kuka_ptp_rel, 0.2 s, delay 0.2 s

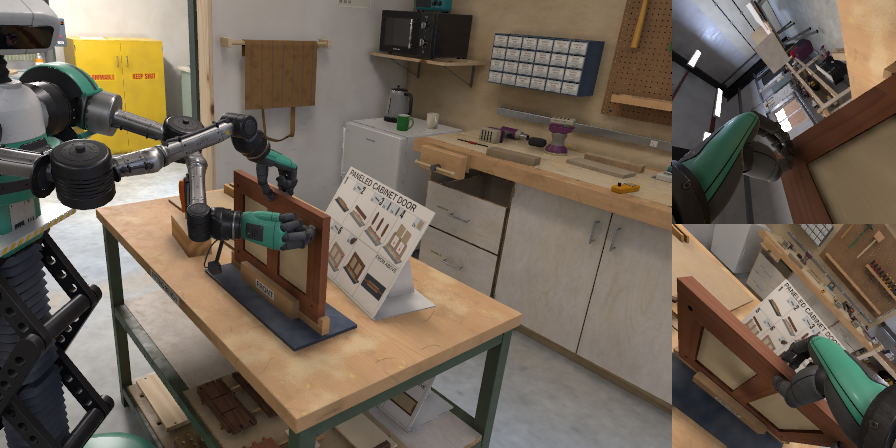R joints 83 1 -74 63 72 -58 5, 551 176 280, 5 7 -100, 57 82 8, 13, tips 20 39 121, 22 69 124, 3 65 123, -10 40 66, -21 39 60. L joints 78 11 -102 77 -11 -78 18, 651 37 258, 69 72 -4, -72 69 1, 8, tips 15 -36 124, 24 -59 125, 6 -58 124, -10 -43 56, -22 -42 51. Torso joints 378. Base. Camera 829 -1025 700, -10 93 -37, 99 13 6

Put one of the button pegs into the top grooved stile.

R: GRIP(0.0)
L: PTP_REL {A1 0.02, A2 0.26, A3 0.05, A4 -0.30, A5 -0.07, A6 0.56, A7 0.07}
L: GRIP(0.0)
